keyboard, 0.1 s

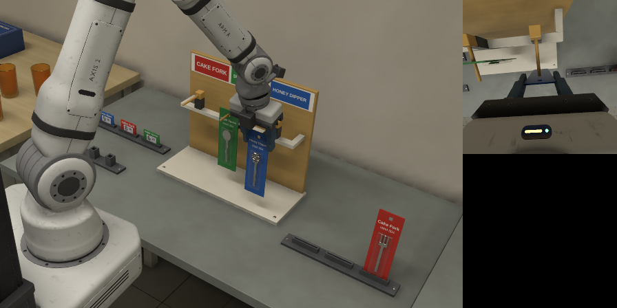R 100 719 1153, 15 97 21, 82 0 -57, 55. Camera 933, 3 55 83, 100 -5 0

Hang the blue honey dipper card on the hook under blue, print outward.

> d1 w2 x3
